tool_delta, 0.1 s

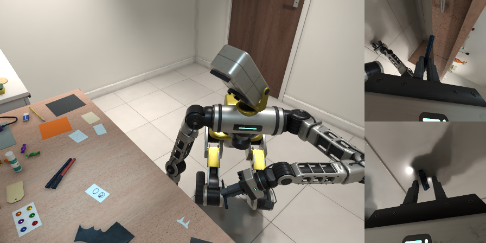R -67 1399 758, 0 100 0, -87 0 -49, 33. L 147 720 535, -87 50 0, -50 -87 1, 9. Camera 1411, 0 60 80, 100 1 0

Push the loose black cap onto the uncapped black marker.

R500500500500500500500 L500500500500500500492
